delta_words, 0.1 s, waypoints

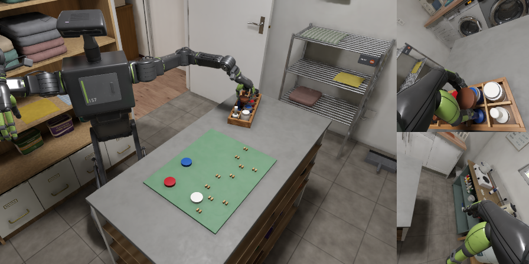R -595 528 703, 0 100 0, 34 0 -94, 96, tips 15 -12 123, 21 106 124, 4 106 125, -13 107 122, -28 104 102. L 255 780 1292, 0 100 0, -100 0 1, 42, tips 15 -17 124, 24 -74 125, 6 -74 125, -10 -42 56, -22 -41 51. Base. Camera 908, 0 62 78, 100 0 0

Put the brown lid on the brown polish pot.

R right 0 L right 26 down 3 away 45 ccw 6 close 14t503461487i498521495m500519493r500500500l500500500 B500500500
